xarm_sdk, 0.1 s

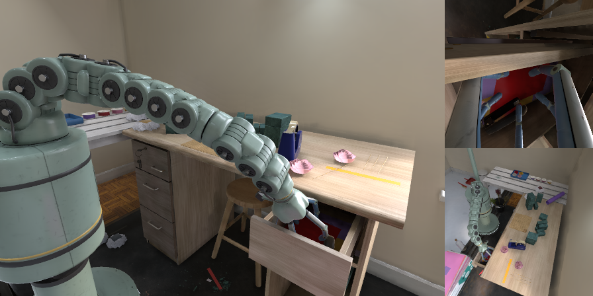R 473 -608 34, 52 -18 -83, 45 -77 45, 80, tips 0 -46 192, 43 -14 192, 27 37 192, -27 37 192, -44 -14 191. Camera -151 -786 523, 74 58 -34, 62 -78 0
arm.set_servo_cartesian([472.8, -607.8, 33.8, 151.6, -19.0, 39.9])
arm.set_gripper_position(372)
arm.move_thumb(0.0, -46.1, 191.6)
arm.move_index(43.5, -14.1, 191.9)
arm.move_middle(27.2, 37.4, 191.5)
arm.move_ring(-26.9, 37.0, 191.5)
arm.move_little(-44.5, -14.4, 191.2)

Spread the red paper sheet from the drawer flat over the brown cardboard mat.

arm.set_servo_cartesian([472.1, -608.5, 28.9, 151.4, -19.3, 39.8])
arm.set_gripper_position(377)
arm.move_thumb(0.0, -46.4, 191.6)
arm.move_index(43.8, -14.3, 191.9)
arm.move_middle(27.3, 37.8, 191.6)
arm.move_ring(-27.4, 36.9, 191.6)
arm.move_little(-45.5, -15.1, 191.2)
